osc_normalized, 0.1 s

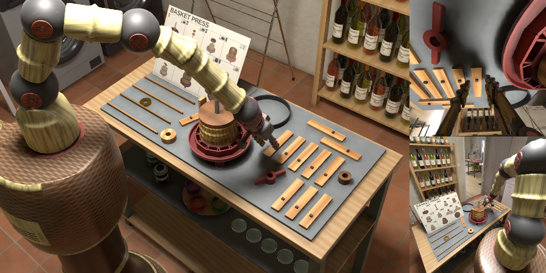R 491 -505 69, 46 -9 -88, 21 98 0, 39. Base. Camera -622 -974 1315, 59 39 -71, 49 -87 -7

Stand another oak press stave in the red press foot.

[0.002, -0.001, -0.055, 0.002, 0.003, -0.014, 0.41, 0.000, 0.000, 0.000]
